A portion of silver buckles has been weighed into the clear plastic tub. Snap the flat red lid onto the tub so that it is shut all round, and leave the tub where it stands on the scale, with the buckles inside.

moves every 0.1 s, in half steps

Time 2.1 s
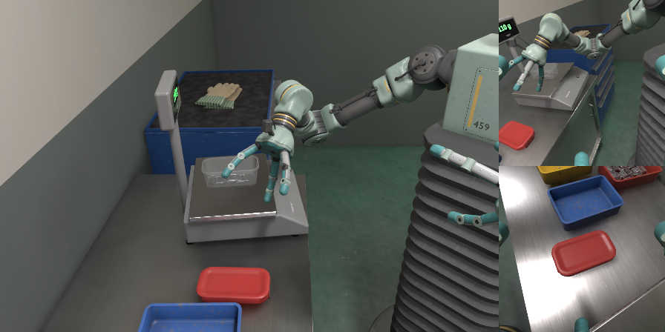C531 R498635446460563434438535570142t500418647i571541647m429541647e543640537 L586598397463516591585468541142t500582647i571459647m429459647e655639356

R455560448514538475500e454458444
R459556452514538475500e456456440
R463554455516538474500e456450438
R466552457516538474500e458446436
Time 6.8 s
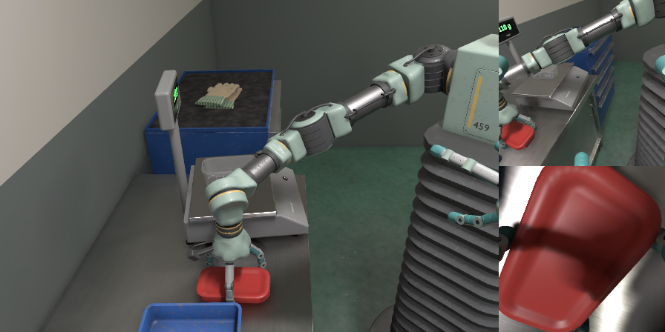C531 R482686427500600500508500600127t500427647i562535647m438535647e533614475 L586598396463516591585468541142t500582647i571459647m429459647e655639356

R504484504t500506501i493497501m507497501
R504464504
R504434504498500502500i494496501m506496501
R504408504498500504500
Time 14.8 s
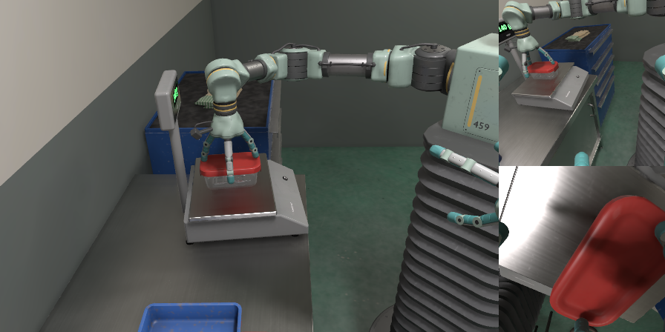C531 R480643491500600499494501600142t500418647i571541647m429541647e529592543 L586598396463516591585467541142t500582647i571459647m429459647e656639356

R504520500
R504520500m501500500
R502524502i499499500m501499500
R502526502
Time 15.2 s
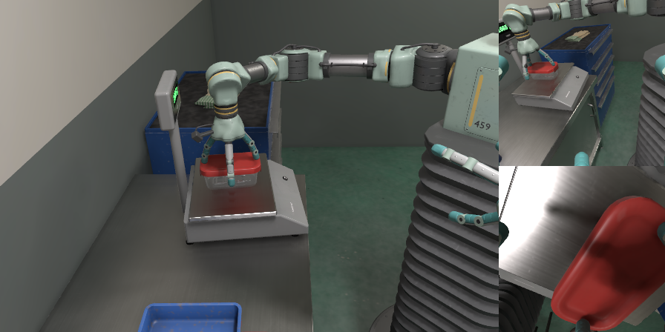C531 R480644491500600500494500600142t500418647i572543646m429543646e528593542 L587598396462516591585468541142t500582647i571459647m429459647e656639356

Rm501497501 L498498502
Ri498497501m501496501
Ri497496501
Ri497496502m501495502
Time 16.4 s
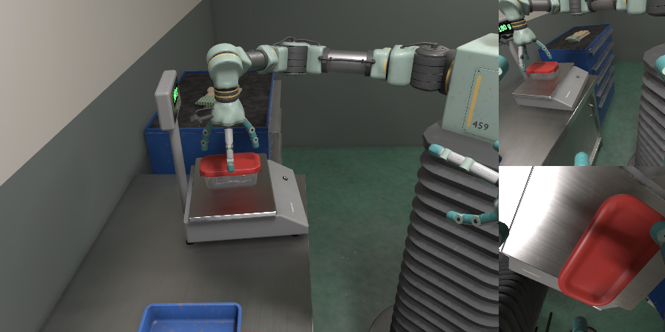C531 R481632490496600499494501600142t500418647i569539648m430539647e529587544 L586598397463516591585468541142t500582647i571459647m429459647e655639356

R539444464490500537500m499502500
R540448462490500539500
R542452462488500539500
R540456462490500537500
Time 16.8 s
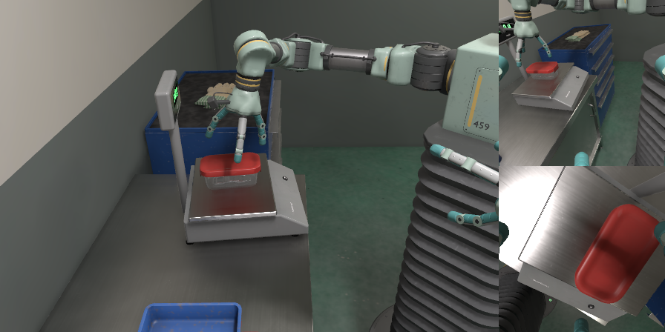C531 R487624484475596493493505600142t500418647i571540647m428541647e531587549 L586598397463516591585467541142t500582647i571459647m429459647e655639356

R535462468491500531500
R528470475494500523500
R517480486497500514500
hold
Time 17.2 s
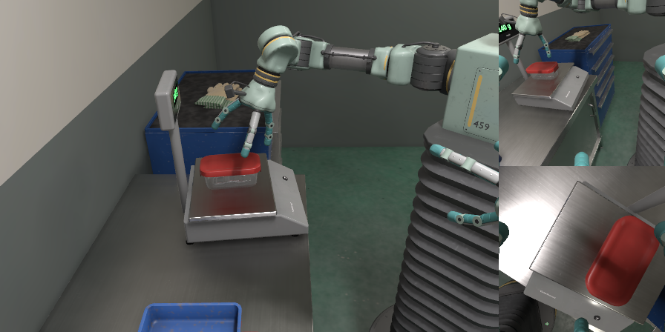C531 R491619479460591489492508599142t500418647i571541647m429541647e532586551 L586598397463516591585468541142t500582647i571459647m429459647e655639356

hold
hold
hold
hold
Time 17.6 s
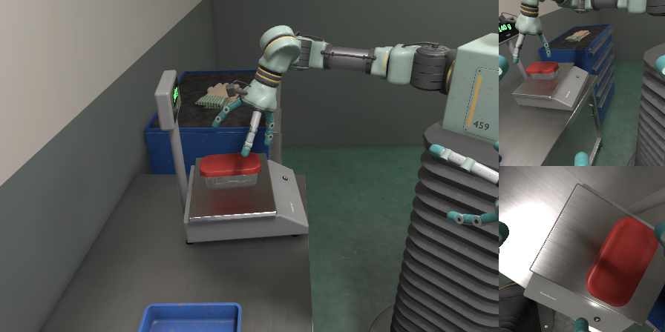C531 R491618479459591489492508599142t500418647i571541647m429541647e532586551 L586598397463516591585467541142t500582647i571459647m429459647e655639356

hold
hold
hold
hold
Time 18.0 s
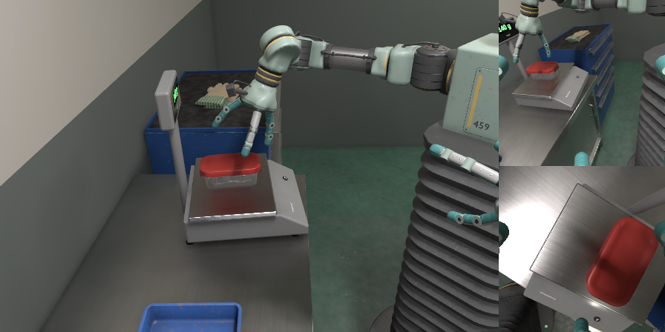C531 R491618479459591489492508599142t500418647i571541647m429541647e532586551 L586598397463516591585468541142t500582647i571459647m429459647e655639356

done
